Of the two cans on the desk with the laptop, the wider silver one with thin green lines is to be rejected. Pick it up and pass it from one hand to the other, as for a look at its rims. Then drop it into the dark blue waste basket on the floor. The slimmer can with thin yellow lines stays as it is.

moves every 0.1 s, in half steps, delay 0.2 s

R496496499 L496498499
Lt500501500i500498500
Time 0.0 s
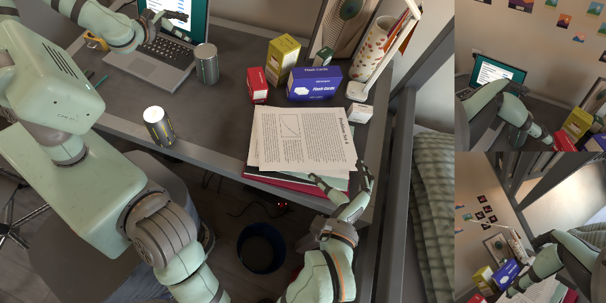C562 R554618296483525595597487521081t513490603i518589604m503590605e503664213 L469617410586549514516501401081t513510603i518411604m503411605e373559390

Lt500507497i500492496m500495498
Lt500513493i500486493m500489494
Lt499517489i500482488m500482489
Lt499514489i500485489m500487490
Lt499510491i500490491m500491492
Lt499505495i500493493m500494494
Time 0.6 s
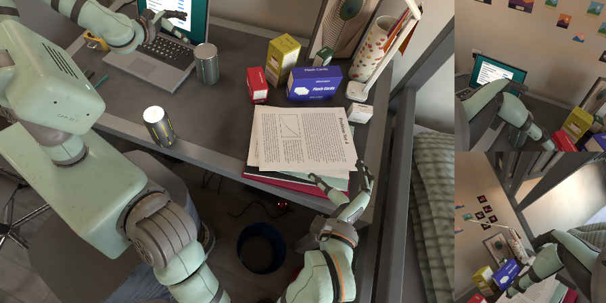C562 R554618296483525595597487521081t513490603i518589604m503590605e503664213 L469617410586549514516501401081t513522598i518400599m503401600e373559390

Lt501502498
Lt501501499i500499497m500497498
Rt500499500i500502500 Li500500499
Rt500493497i500508496m500505498
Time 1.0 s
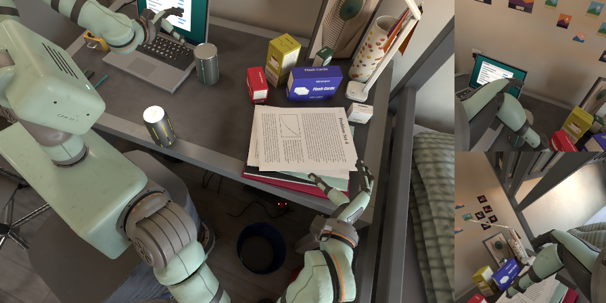C562 R554618296483525595597487521081t513490603i518589604m503590605e503664213 L469617410586549514516501401081t512531589i518390591m503390591e373559390

Rt500486493i500514492m500512494
Rt499483489i500521486m500518488
Rt500485488i500516489m500513490
Ri500512490m500510491
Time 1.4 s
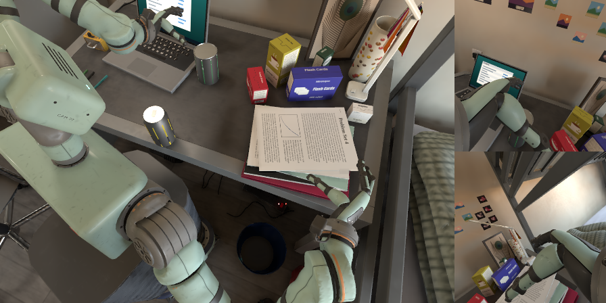C562 R554618296483525595597487521081t512484601i518593602m503594603e503664213 L469617410586549514516501401081t513531589i518390590m503389591e373559390

Ri500507493m500506495
Ri500506494
Ri500504495
Ri500503496
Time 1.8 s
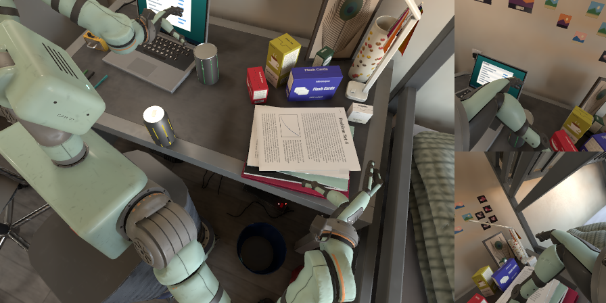C562 R554618296483525595597487521081t512469590i518608594m503609592e503664213 L469617410586549514516501401081t513531589i518390590m503389591e373559390

Ri500503496
Ri501503496
Ri501502496
hold
Ri500501497
Ri500499500
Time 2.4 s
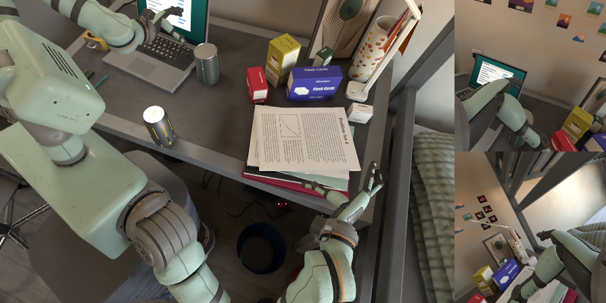C562 R554618296483525595597487521081t513469589i518611591m503611591e503664213 L469617410586549514516501401081t513531589i518390590m503389591e373559390

L497498503498502500500t500495505i500506505m500506505
Ri500498501 L498502510496504501500t500490509i500511509m500511509e492514517
L499510522493506503500t500493506i500502501m500501500e485528531
L500518537489512504500t500489506i500507503m500503501e473544545
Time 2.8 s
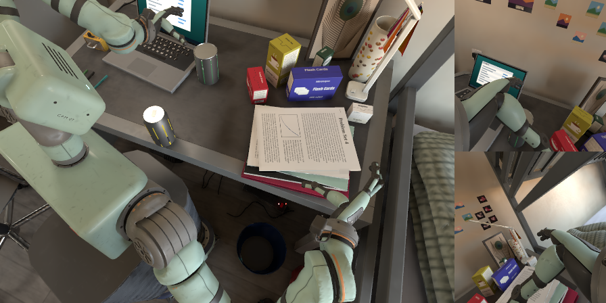C562 R554618296483525595597487521081t513469589i518611589m503611591e503664213 L469617410586549513515500401081t513531590i518391590m503390591e372560391

L496530554487520505500t500501498i500504502m500504502e456566558
L489540569488526506500t500502499i500503503m500504504e443584561
L481548578491530504500t500502499i500501502m500503504e443588553
L476550581495534503500i500501501m500502502e450576538
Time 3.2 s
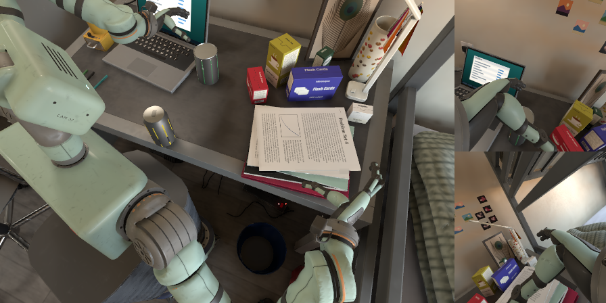C562 R554618296483525595597487521081t513469589i518610590m503611591e503664213 L469623420585553498503492400081t513522596i518400597m503397597e363574403

L472552578498534500500t500498501e466560525
L471558573500534498500t500496502i500505502m500504501e488534516
L470562571504534499500t501485506i500512505m500508502
L469562567507534497500t500498501i500499500m500501500
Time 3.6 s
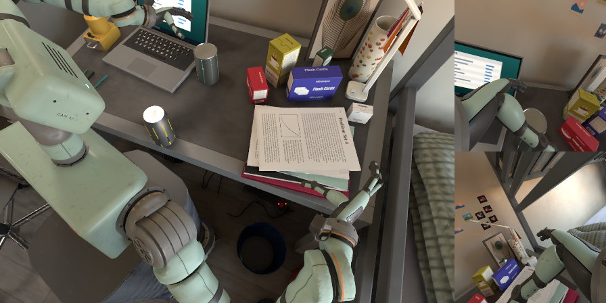C562 R553618296483525595597487521081t513469589i518610590m503611591e503664213 L465633434581554478482488402081t513522596i518401598m503400599e356585409

L471570555510532494500t500502499m500498499
L474578541510528494500
L479580522509520496500e504570530
L491570496509510496500m500499500e487570522
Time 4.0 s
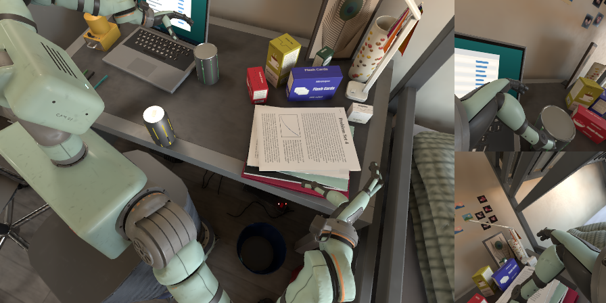C562 R554618296483525595597487521081t513469589i518610590m503611591e503664213 L459648448574554461457493410081t513516599i518403600m503403600e360589412

L498550483t500501500e486558515
L502528480502500498500
L502512484
hold
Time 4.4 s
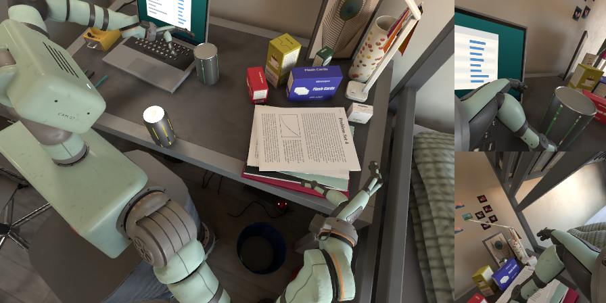C562 R553618297483526595597487521081t513469589i518610590m503611591e503664213 L456665449572554457449499414081t513520598i518401598m503400599e358605417

L500498498
hold
hold
hold
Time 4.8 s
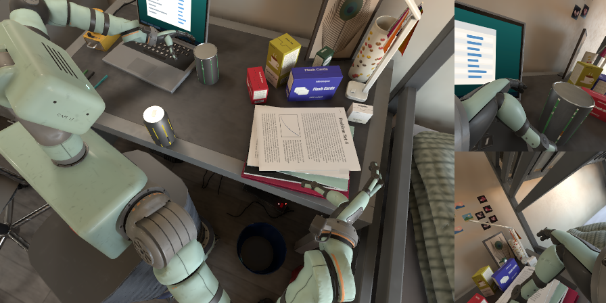C562 R553618296483525595597487521081t513469589i518610590m503611591e503664213 L457666448572555457449500414081t513520598i518401598m503400599e358606417

hold
L497494497
L497492497
hold
hold
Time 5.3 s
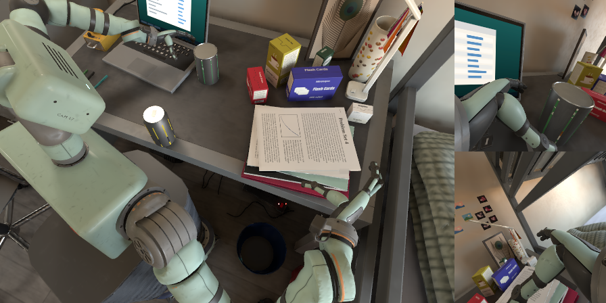C562 R553618296483525595597487521081t513469589i518610590m503611591e503664213 L457666448572554457449500414081t513520598i518401598m503400599e358605417

L498498498
hold
L503502495
L512508492
L525522487502498500500
L539532482
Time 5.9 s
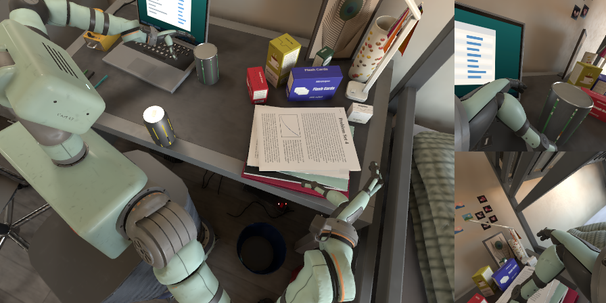C562 R553618296483525595597487521081t513469589i518610590m503611591e503664213 L457666447572554457449500414081t513520598i518401598m503400599e358606417

L546540478
L549540474
L542534477
L531524480
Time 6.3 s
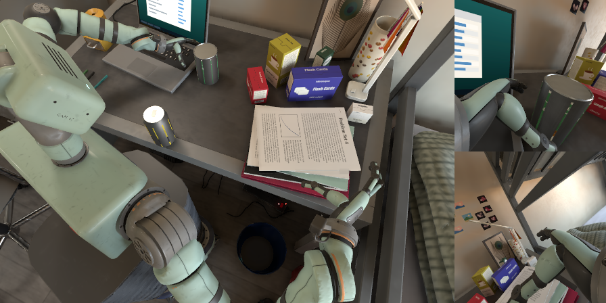C562 R554618296483525595597487521081t513469589i518610590m503611591e503664213 L466673444572555458449500414081t513520598i518401598m503400599e361617420

L522516484
L515510489
L508504494
hold
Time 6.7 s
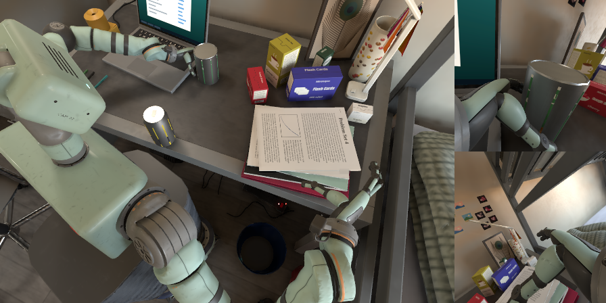C562 R553618296483525595597487521081t513469589i518610590m503611591e503664213 L473680439572555458449500414081t513520598i518401598m503400599e363632420

hold
L501498496t500498501i500503502m500502501
L505498495t500492504i500509505m500507504
Lt500489506i500513507m500511506
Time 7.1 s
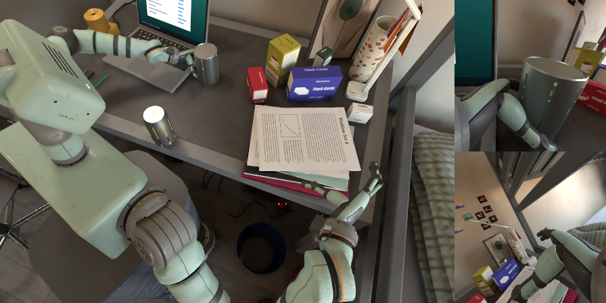C562 R554618296483525595597487521081t513469589i518610590m503611591e503664213 L475681439572555458449500414081t513520598i518401598m503400599e363634420

L500498498i500513505m500511505
Li500511503m500511503
L498496498t501493502i500503501m500500499
Lt501477505i499509503m500502500
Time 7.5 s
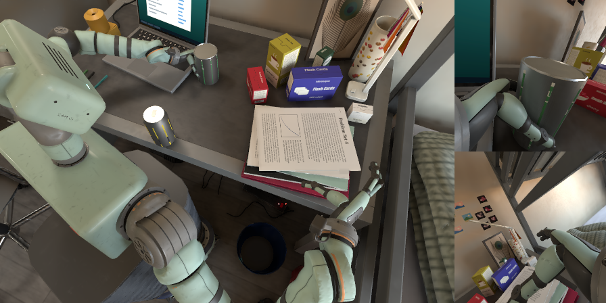C562 R554618296483525595597487521081t513469589i518610590m503611591e503664213 L476681438572555458449500414081t512513602i518411604m503411605e364635420

Lt502463503i499519503m500506500
Lt502461502i499526504m500509501
Rt500502502i500498502m500497502 L498494498t502460501i500532504m500514501
Rt500508507i500492507m500491507 L498486498t502459501m500515501
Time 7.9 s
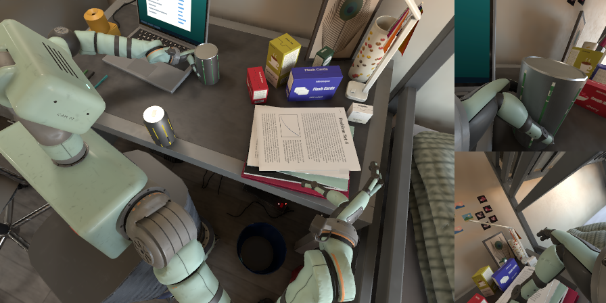C562 R554618296483525595597487521081t513469589i518610590m503611591e503664213 L476681438572555458449500414081t512509604i517410604m503413605e364635420

R497496497t500508508i500495504m500495504 L499474496
R495492497498500500500t500506504i500496502m500498501 L503452486502502500500i499529503
R493490494496500501500t500497498i500497502m500498502 L510432474502506500500
R491490494496500501500t500499499i500496503m500495504 L518422457500510500500
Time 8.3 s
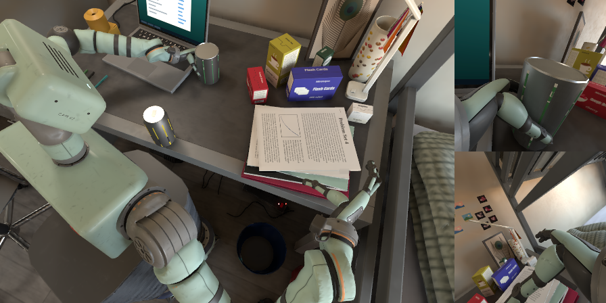C562 R554618296483525595597487521081t512474594i518605594m503605596e503664213 L476679438572555458449500414081t510509604i518412605m503414605e364633420

R489490493494502501500i500497503m500495504 L528422439500514500500t506458501
R489488493492502500500t500503502i500497503 L536432424500518500500
R489484493492502500500t500503502 L539444417500518500500
R487482493491502502500t500504503i500498501 L540454413500518500500e540480503
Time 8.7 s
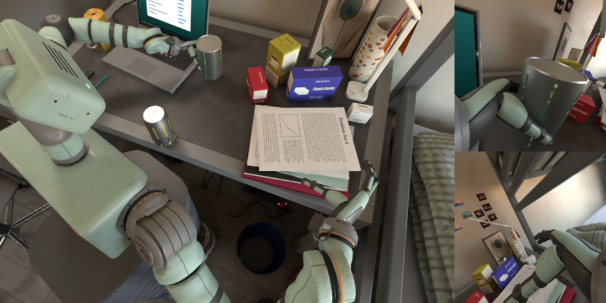C562 R552616296483529594597489521081t513475595i518601597m503601598e503661211 L480664429568556453443500418081t510509604i517413605m503414605e366623421

R483482492489500502500t500511505i500491504m500495502 L541460411500518500500e545484502
R483478492487500501500t500501500i500499500m500499500 L541464409498518500500e551490501
R481478492487502501500t500499500i500502499 L541466407498518498500e553494500
R481478494487502501500i500504498 L541470407500518498500
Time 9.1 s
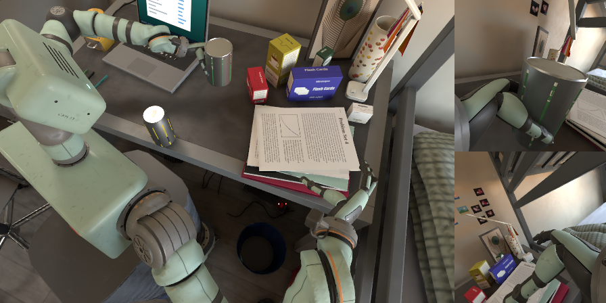C562 R550613294484536592597491521081t513480598i518598599m503600599e504654208 L490654410561556444433500426081t512509604i517413605m503415605e374619422

R480476496487502501500m500501500 L541470407500516498500
R482478498485502501500 L541476407500514500500
R482478498486500499500 L541476407500514500500
R482478498488500499500 L541476407500514500500
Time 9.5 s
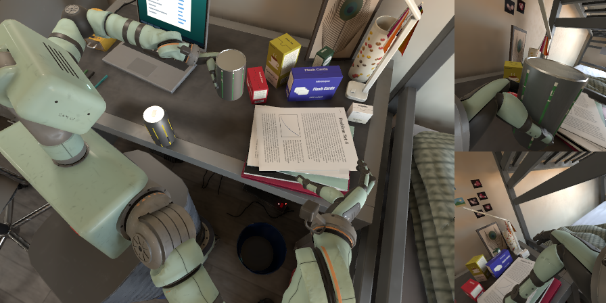C562 R546609293485545588598495520081t513479598i518599599m503599599e504645205 L500648389553556437424500436081t512509604i517413605m503415605e387618421

R482478500487502501500 L541476407500514498500
R481478502485500501500 L539478406500512498500
R481478504486500499500 L539478406498510500500
R483480504488500499500 L539478406498510500500
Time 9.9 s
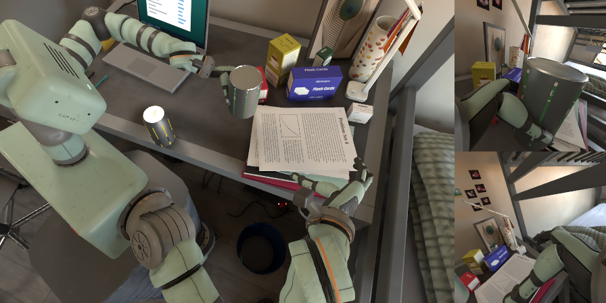C562 R543606292485554583598497519081t513479598i518599598m503600599e505636203 L510644368546557432417500444081t512509604i517413605m503415605e403617417

R485482503490500500500 L541478407500508498500e574488455
R487484503490500500500 L541478407500508498500
R487484505490500498500 L539478406500506500500
R488486506492500498500 L539476406500506498500
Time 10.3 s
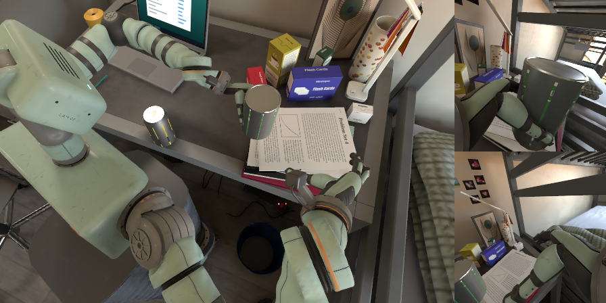C562 R540602293486563577598499519081t513479598i518599598m503600599e508626204 L521640345540557428413500451081t512509604i517413605m503415605e424615406

R488488506494500499500 L537476410498504498500
R491490504496500499500 L532478419
R491490502496498499500 L527480432
R494492501 L519484453500500498500
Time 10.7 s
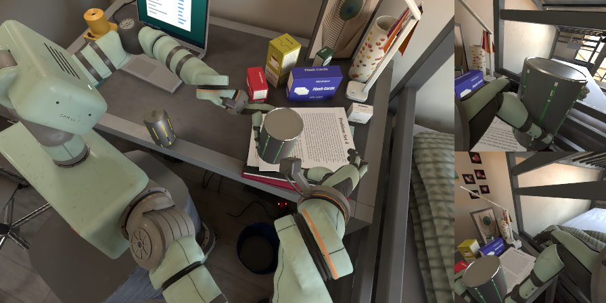C562 R539600294486567573598499519081t513479598i518599598m503600599e509623205 L529637326537557426411500455081t512509604i517413605m503415605e434613395

R494494501 L508488473
L500492490
L498494498498500500500
R496496501
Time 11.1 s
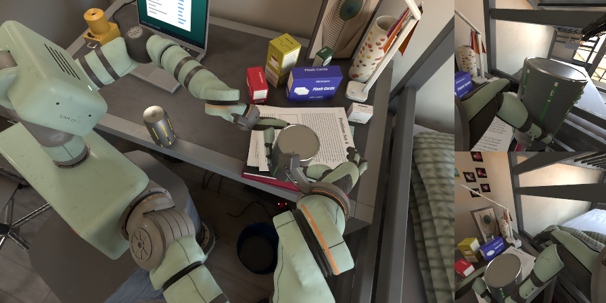C562 R538599294486568572598500520081t513479598i518599598m503600599e510621206 L534634315537557426411500455081t512509604i517413605m503415605e441611386

L496494501
hold
hold
R494494499
R492494498 L493494503
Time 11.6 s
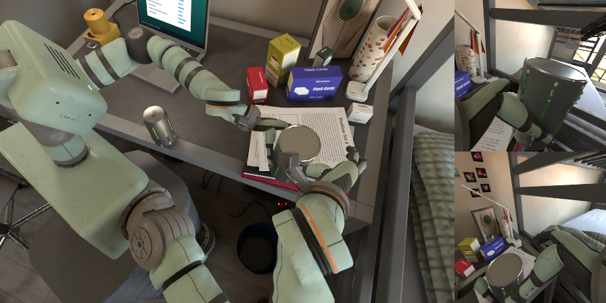C562 R538599295486568572598500520081t513479598i518599598m503600599e510621206 L534634314537556426411500455081t512509604i517413605m503415605e441611386

R492494498 Lt503459501
hold
hold
R496498501
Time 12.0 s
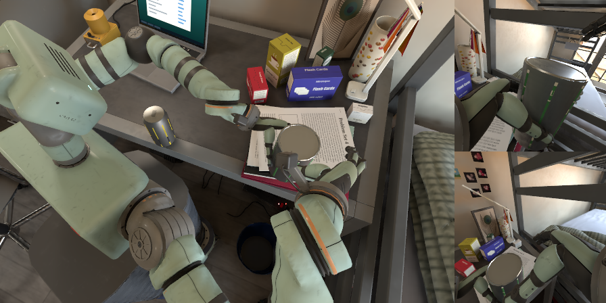C562 R538599294486568572598500520081t513479598i518599598m503600599e509621206 L534634315537556426411500455081t512509604i517413605m503415605e441611386

R494504507
R495512515
R492528525
R492544535
R490554545500502500500
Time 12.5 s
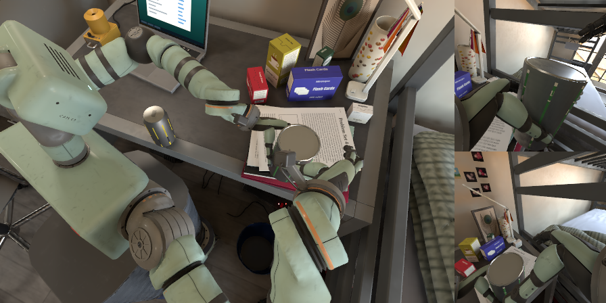C562 R537602297486568572598500520081t513479598i518599598m503600599e510622206 L534634315537556426411500455081t512509604i517413605m503415605e441611386

R489554549
R488544542
R491530533t500503501i500497502m500497502
R492520525498500500500t500504501i500497501m500499500
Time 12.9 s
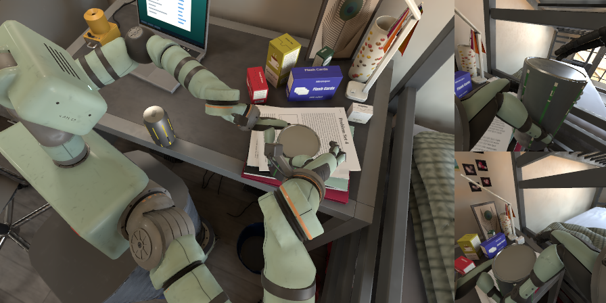C562 R536612306486568572598500519081t513479598i518599598m503600600e511622207 L534634315537556426411500455081t512509604i517413605m503415605e441611386

R492514517t500515505i500491504m500495502
R494504509500500500500t500503501i500499500m500499500
Rt500503501i500497501m500498501
R496498499
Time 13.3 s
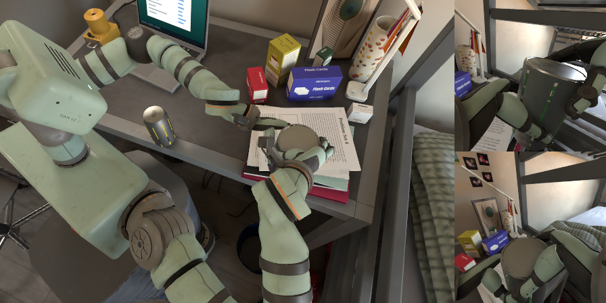C562 R535618312486569571598500519081t513483600i518595600m503597600e513620208 L534634315537556426411500455081t511509604i517413605m503414605e441611386

Ri500497502
Rt501502501m500499501
R496498501i499497502m500498501
Rt501502501i499495502
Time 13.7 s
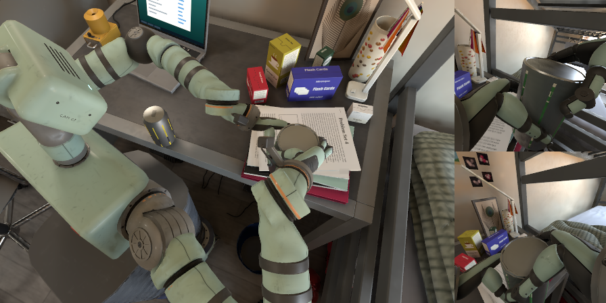C562 R535619312486569571598500519081t513486600i518595601m503595602e513620208 L534634315537556426411500455081t511509604i516413604m503414605e441612386

Rm500498501
hold
hold
Lt506460502
hold
hold
R496500501
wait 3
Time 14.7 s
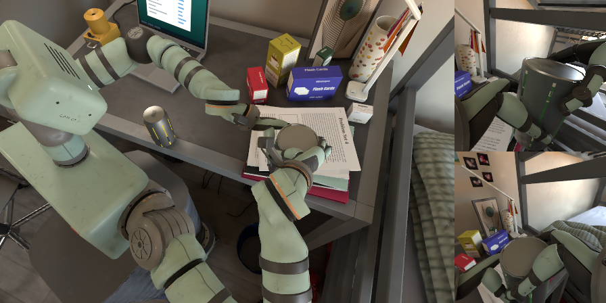C562 R535619312486569571598500519081t513487601i518594601m503593603e513620208 L534634315537556426410500455081t511509604i516413605m503415605e441612386

Ri499498501
R496496499t499500500i500500501
R497494495t500499499i500501499m500501499
R498492491t500497499m500499501
R498492491i499498500m500493502
R497492493i499500500m500490503
Ri499502499m500490502
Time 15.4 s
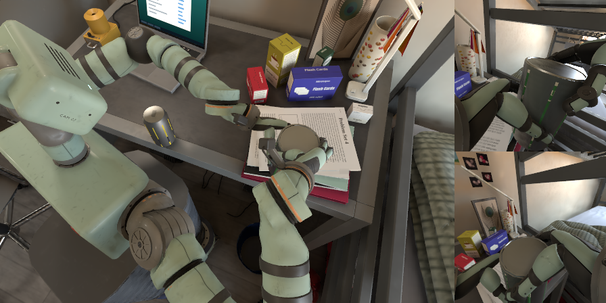C562 R536618311486569571598500519081t513485600i519595600m503593603e513621208 L534634315537556426410500456081t512509604i517413605m503415605e441611386

Rt500512504i500494502m500501500
R496496499t500526505i499485504m500496500
Rt501537503i499478505m500492500
Ri499482504m500488501
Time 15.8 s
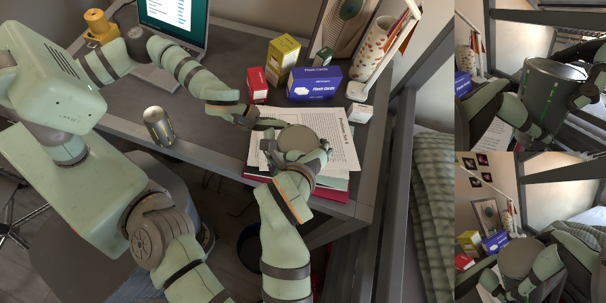C562 R536618310486569571598500519081t513488602i518593601m503588605e512621208 L534634315537556426411500455081t512509604i517413605m503415605e441611386

Rt501533501i500479504m500485501
Rm500485501 Lt503460502
R496498499i500480504
Rt501534501m500486501
hold
L496496499t502470503i500521503m500510501
Lt501490503i500507502m500503501
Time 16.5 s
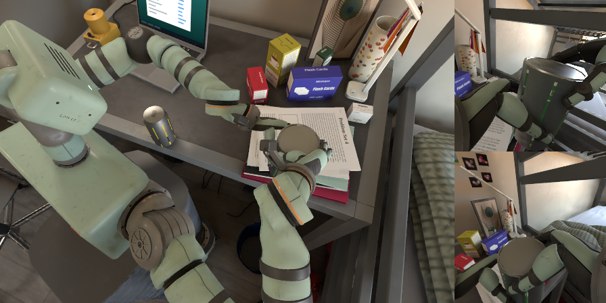C562 R536618310486569571598500519081t513492603i517589603m504587605e512621208 L534634315537556426411500455081t512509604i517413605m503415605e441611386

Lt500501500i500499500m500499500
Lt500501500m500499500
Lt501500500i501500500m500498500
Lt501500500i500501500m500498500
Lt501502499i501498499m500495498
Lt501508496i501492495m501490495
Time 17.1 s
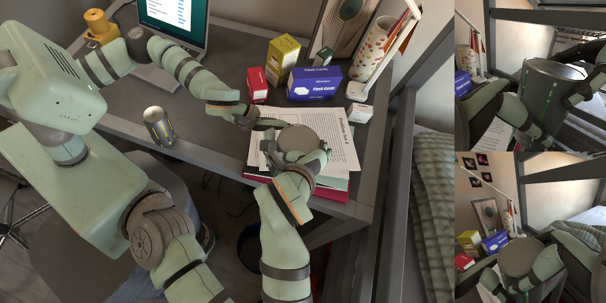C562 R536618310486569571598500519081t513492603i517589603m504587605e512621208 L534634315537556426411500455081t512513602i516409603m502413606e441612386

Lt500510493i501490493m501489494
Lt499507496i501493496
Li501497498
Lt501500500
